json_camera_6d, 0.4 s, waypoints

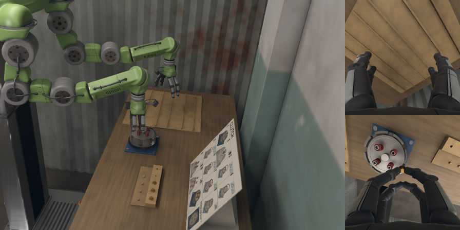R -159 58 1543, -8 86 51, 26 51 -82, 5, tips 19 -10 147, 18 11 147, -18 6 145, -18 -5 146. L -30 -141 1897, -8 86 51, -64 -44 63, 126, tips 18 76 146, 18 -76 146, -18 -71 147, -18 72 147. Base. Camera 975, 8 -86 -51
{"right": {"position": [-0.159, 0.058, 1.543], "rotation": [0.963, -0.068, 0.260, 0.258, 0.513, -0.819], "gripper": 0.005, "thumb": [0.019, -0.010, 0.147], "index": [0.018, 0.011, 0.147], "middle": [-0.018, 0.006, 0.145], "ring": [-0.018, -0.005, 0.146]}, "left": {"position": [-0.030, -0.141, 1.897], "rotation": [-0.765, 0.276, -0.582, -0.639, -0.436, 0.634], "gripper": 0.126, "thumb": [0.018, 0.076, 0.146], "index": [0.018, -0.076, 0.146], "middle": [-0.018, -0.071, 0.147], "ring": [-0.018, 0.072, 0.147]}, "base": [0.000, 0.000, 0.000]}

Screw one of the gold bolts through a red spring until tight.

{"right": {"position": [-0.168, 0.044, 1.563], "rotation": [0.788, -0.253, 0.561, 0.610, 0.447, -0.654], "gripper": 0.000, "thumb": [0.019, 0.000, 0.143], "index": [0.018, -0.006, 0.139], "middle": [-0.018, -0.007, 0.139], "ring": [-0.018, 0.008, 0.139]}, "left": {"position": [-0.031, -0.141, 1.896], "rotation": [-0.765, 0.279, -0.581, -0.640, -0.435, 0.634], "gripper": 0.126, "thumb": [0.018, 0.076, 0.146], "index": [0.018, -0.076, 0.146], "middle": [-0.018, -0.071, 0.147], "ring": [-0.018, 0.072, 0.147]}, "base": [0.000, 0.000, 0.001]}
